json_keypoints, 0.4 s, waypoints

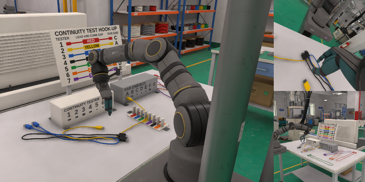R 470 -61 98, -4 -7 -100, -84 54 -1, 12, tips 12 22 105, 13 56 106, 5 36 62. Base. Camera -178 498 525, 62 -69 -37, -73 -68 3
{"arm": {"points": [474.4, -52.5, 217.2, 483.2, -69.5, 97.7, 456.6, -52.3, 97.5], "thumb": [12.4, 21.9, 104.9], "index": [13.1, 56.0, 105.6], "middle": [5.5, 36.4, 62.1]}, "base": [0.0, 0.0, 0.000]}

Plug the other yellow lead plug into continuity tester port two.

{"arm": {"points": [499.2, -17.0, 216.8, 507.7, -31.0, 96.9, 489.8, -5.0, 96.7], "thumb": [12.5, 22.0, 104.9], "index": [13.0, 56.7, 105.5], "middle": [5.4, 36.4, 62.2]}}
